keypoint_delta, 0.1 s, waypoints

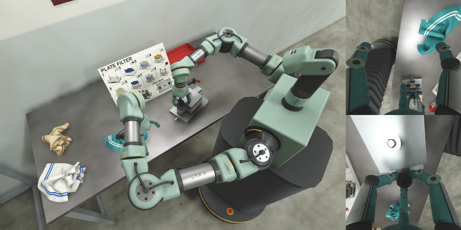R 7 788 629, 1 100 1, 8 1 -100, 25, tips 0 -19 146, 20 10 146, -17 12 146. L -164 703 376, 0 100 0, -96 0 30, 142, tips 0 82 147, 71 -41 147, -71 -41 147. Base. Camera 913, -4 82 57, 100 5 0

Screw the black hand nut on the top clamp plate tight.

R501500500505499485496499513t502529482i460482470m533479474 L500501499499499500500499503 B500500500
